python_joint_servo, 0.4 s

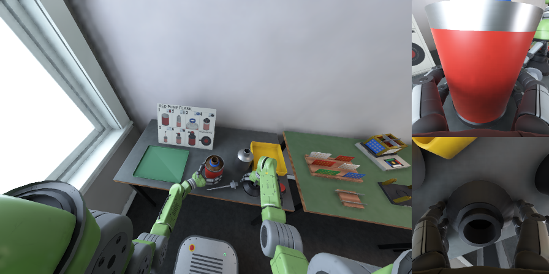R joints 4 -12 52 45 148 103 -97, 484 -225 14, 0 1 -100, -49 -87 0, 126, tips 18 -72 147, 18 74 147, -18 72 147, -18 -72 147. L joints 1 -8 7 64 120 -56 -15, 526 30 57, 71 -69 -13, -70 -71 0, 103, tips 18 61 147, 18 -59 147, -18 -58 147, -18 60 147. Torso joints 768. Base. Camera 110 12 852, 65 11 -75, 16 -99 0
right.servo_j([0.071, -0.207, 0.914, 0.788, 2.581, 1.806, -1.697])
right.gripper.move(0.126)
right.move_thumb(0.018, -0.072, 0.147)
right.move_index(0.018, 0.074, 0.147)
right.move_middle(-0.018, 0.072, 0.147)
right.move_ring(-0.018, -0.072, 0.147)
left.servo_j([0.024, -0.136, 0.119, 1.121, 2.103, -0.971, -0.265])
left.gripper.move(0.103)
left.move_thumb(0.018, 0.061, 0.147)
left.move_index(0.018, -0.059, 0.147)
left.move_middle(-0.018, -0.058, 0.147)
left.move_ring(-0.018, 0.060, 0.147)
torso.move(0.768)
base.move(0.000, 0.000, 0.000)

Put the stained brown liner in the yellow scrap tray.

right.servo_j([0.068, -0.294, 1.090, 0.845, 2.481, 2.011, -1.797])
right.move_thumb(0.019, -0.071, 0.146)
right.move_index(0.018, 0.072, 0.147)
right.move_middle(-0.018, 0.071, 0.147)
right.move_ring(-0.018, -0.070, 0.147)
left.servo_j([0.024, -0.137, 0.119, 1.122, 2.104, -0.971, -0.265])
left.gripper.move(0.088)
left.move_thumb(0.018, 0.021, 0.146)
left.move_index(0.018, 0.003, 0.134)
left.move_middle(-0.018, 0.002, 0.135)
left.move_ring(-0.018, -0.001, 0.136)
